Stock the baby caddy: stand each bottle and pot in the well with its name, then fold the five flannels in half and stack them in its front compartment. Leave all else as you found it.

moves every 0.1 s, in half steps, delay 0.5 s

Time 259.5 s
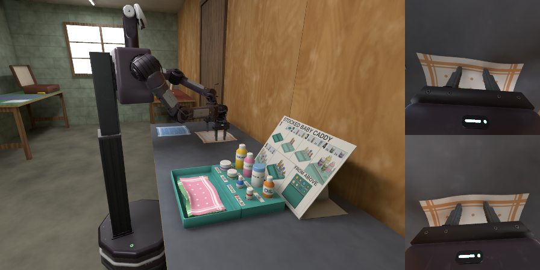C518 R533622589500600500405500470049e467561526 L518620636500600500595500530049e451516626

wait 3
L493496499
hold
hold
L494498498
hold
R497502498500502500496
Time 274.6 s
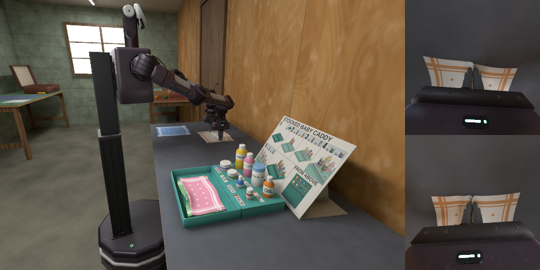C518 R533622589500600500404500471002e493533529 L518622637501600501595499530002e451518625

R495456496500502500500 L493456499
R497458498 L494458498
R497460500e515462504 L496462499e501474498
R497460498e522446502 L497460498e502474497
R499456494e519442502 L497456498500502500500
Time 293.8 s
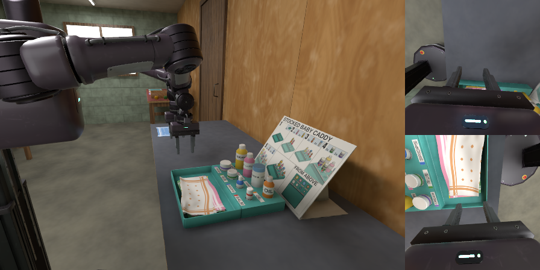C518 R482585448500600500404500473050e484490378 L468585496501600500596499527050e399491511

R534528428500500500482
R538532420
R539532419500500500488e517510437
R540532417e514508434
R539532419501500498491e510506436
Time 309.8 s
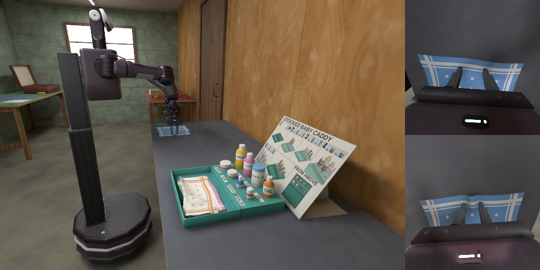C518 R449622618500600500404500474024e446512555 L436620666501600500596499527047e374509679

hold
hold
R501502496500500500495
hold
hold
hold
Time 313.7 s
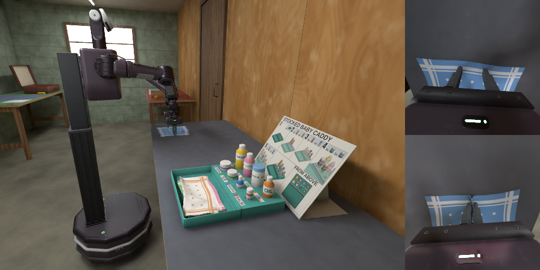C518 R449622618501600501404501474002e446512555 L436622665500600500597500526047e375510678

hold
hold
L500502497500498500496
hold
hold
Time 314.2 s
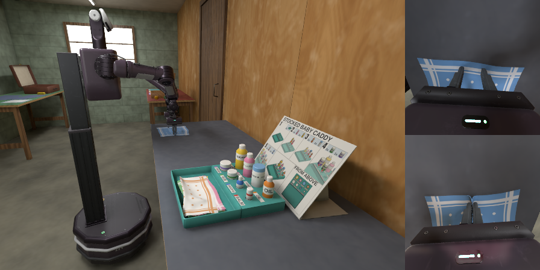C518 R449622618500600501404501474002e446512555 L436622665500600499597500526040e375510678

hold
L498502499500500500495
hold
hold
hold
L497502498500500500496
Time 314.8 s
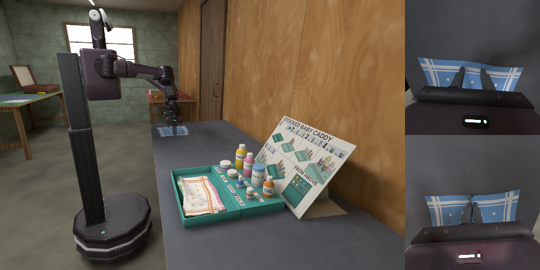C518 R449622618501600501404501474002e446512555 L436622665500600500596500527036e375510678

hold
hold
hold
L498502499500500500496
hold
hold
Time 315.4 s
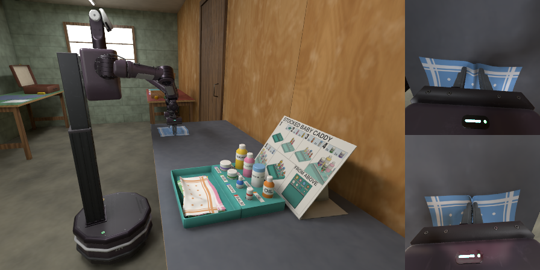C518 R449622618500600501404501474002e446512555 L436622665500600500596500526028e375510678

hold
L498502499500500500495
hold
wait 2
L498502499502500501496
hold
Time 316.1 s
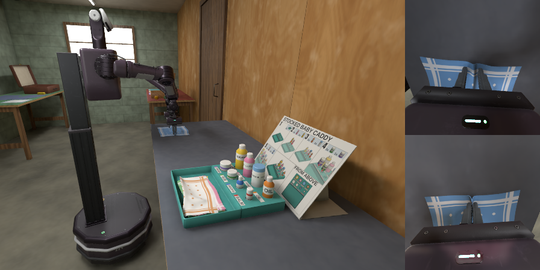C518 R449622618500600501404501474002e446512555 L436622665500600499596500526020e375510678

hold
hold
L497502498500500500496
hold
hold
hold
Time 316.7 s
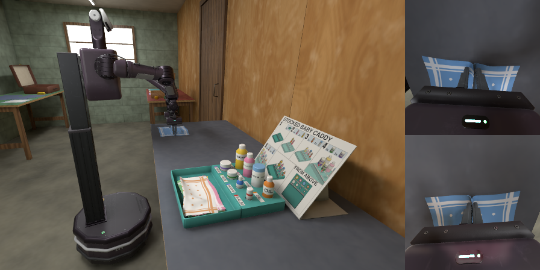C518 R449622618500600501404501474002e446512555 L436622665500600500596500526016e376510678

L497502498500500500496
hold
hold
hold
L498502499500500500497
hold
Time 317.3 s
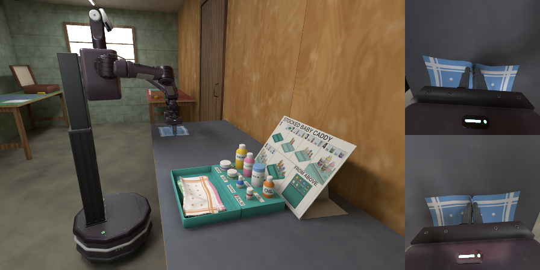C518 R449622618500600501404501474002e446512555 L436622665500600500597500526008e376510678

L497502498500500500504
hold
L498502499500500500495
hold
hold
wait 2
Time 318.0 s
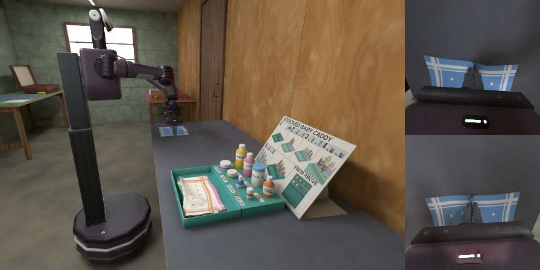C518 R449622618500600501404501474002e446512555 L436622665500600500597500526003e375510678

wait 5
R498494496 L497494498
R498484496 L497484498
R500472497 L498470499
R498464496 L497462498
R498458496 L498458496
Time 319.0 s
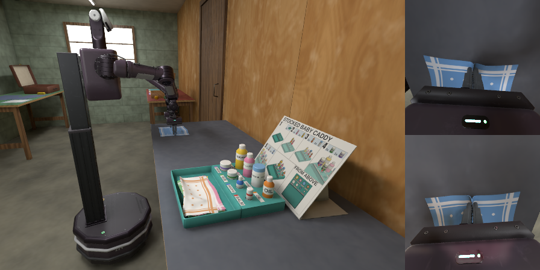C518 R449622618500600501404501474002e446512555 L436622665500600500597500526002e375510678

R498458496 L498458499
R498458499 L498458499500498500500
R500456497500498500500e503470500 L500456497
R500456497 L500456497
R500456497 L497456498
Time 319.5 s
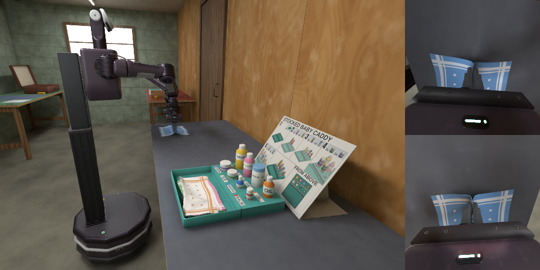C518 R449614618501600500403501474002e448507553 L436614665500600500597500526002e373506680

R498458496 L497458498
R497458498 L500456497
R498458496 L498456496
R500456497 L498456496
R500456497 L497456498e498474499
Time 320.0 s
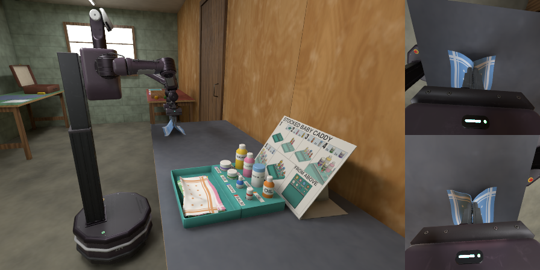C518 R449603618501600500404501473002e449499551 L436603665501600500596500527002e371501682

R500458497 L497456498501498498500
R498458496 L498456499e501472496
R501456496500498500500 L500458497e503466492
R507458495e497472498 L504458495e507472491
R512462492e494466498 L509462492e510482490
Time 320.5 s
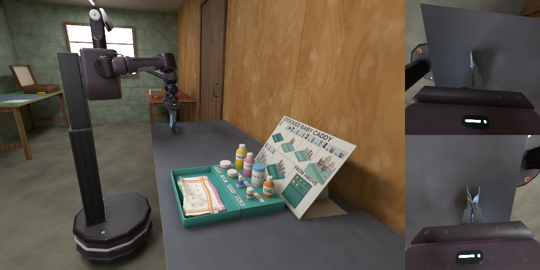C518 R449591618501600500404501473002e449493549 L436591665501600500596500527002e368495683

R517472488e494468498 L516472490
R521484486e496480499 L519482489
R519492489 L519490489
R515496491 L512496492
L505498494
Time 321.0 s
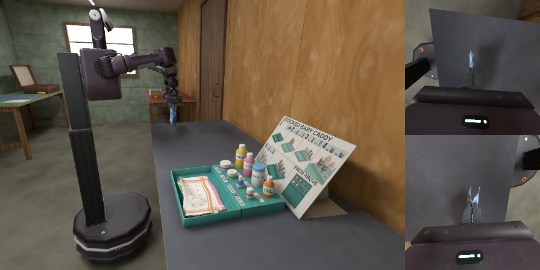C518 R450580617501600500404501472002e449485546 L437580664501600500596499528002e368487682

R501498496 L500498497
hold
hold
hold
hold
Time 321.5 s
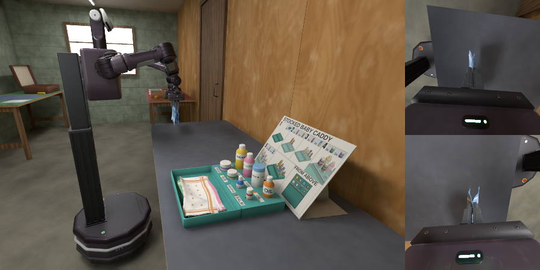C518 R455577615500600500404500472002e449482545 L441577662501600500596499528002e371486680

hold
hold
hold
hold
hold
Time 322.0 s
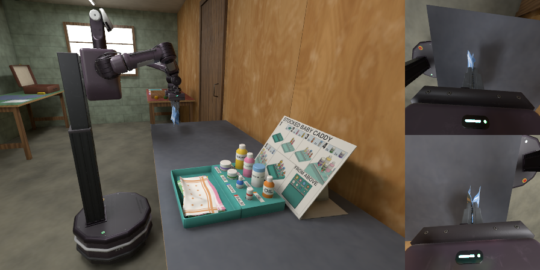C518 R455577615501600500404501472002e449482545 L441577662501600500596499528002e371486680

hold
hold
hold
hold
hold
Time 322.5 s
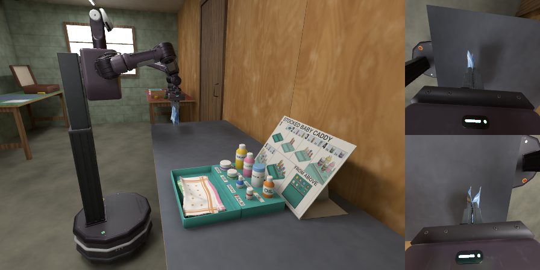C518 R455577615500600500404501472002e449482545 L441577662501600500596499528002e371486680

hold
B500499500
B499495500
B497489500
B495482500
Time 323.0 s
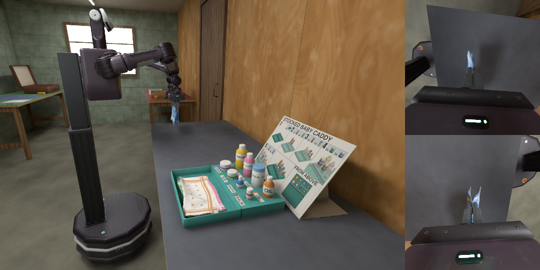C518 R455577615500600500404501472002e449482545 L441577662501600500596499528002e371486680

B494476500
R499498492 B493470499
B491465499
B490460499
B489455500
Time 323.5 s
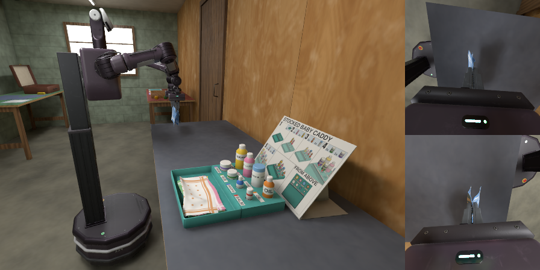C518 R456578611501600500404501472002e450482540 L442578659501600500596499528002e372486675

B488450500
B487446499
B486443499
B485439499
B484436499
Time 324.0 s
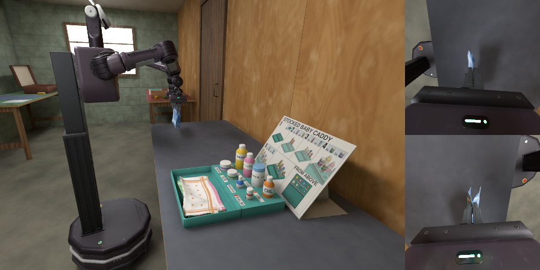C518 R460577590501600500404501472002e455482519 L447578637501600500596499527002e377486655

B483434499
B483433499
B483431499
B483430499
B483430499
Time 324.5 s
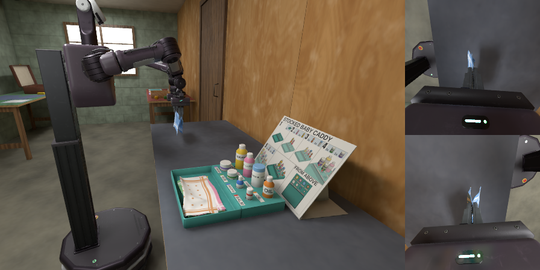C518 R468577557500600500404501473002e462482486 L454578604501600500596499527002e385486622

B483431499
B483432499
B483434499
B484436499
B485438499
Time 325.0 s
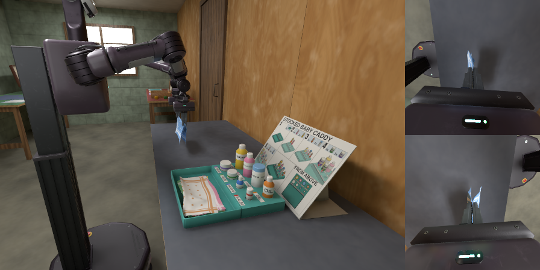C518 R477577518500600500404501473002e470482448 L463577565501600500596499527002e394486583

B485442499
B486446499
B488449500
B489453500
B490458499
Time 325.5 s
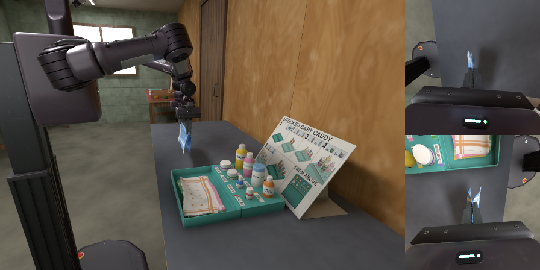C518 R485577481501600501404501473002e478482411 L471577528501600500596499526002e402486547

B491464499
B492470500
B493475500
B495481500
B497487500
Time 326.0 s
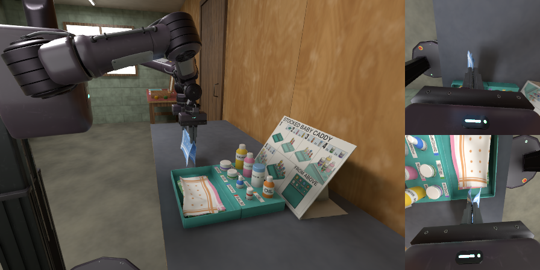C518 R491577453500600501404501474002e484482383 L478577500501600500596499526002e408486519

B499493500
hold
hold
hold
hold
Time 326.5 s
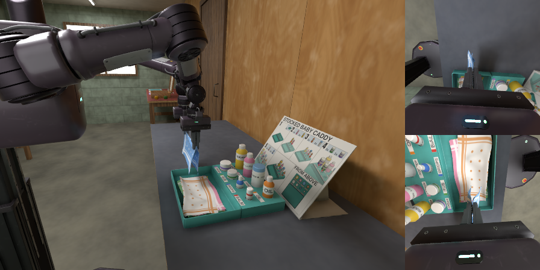C518 R493577440500600501404501474002e486482370 L480577487501600500597499526002e411486506

hold
hold
hold
hold
hold
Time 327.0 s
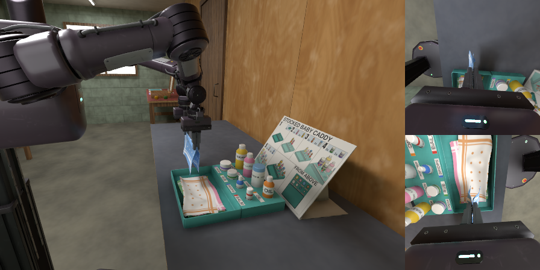C518 R493577440501600500404501474002e487482370 L480578488501600500597499526002e411486506

hold
hold
hold
hold
hold
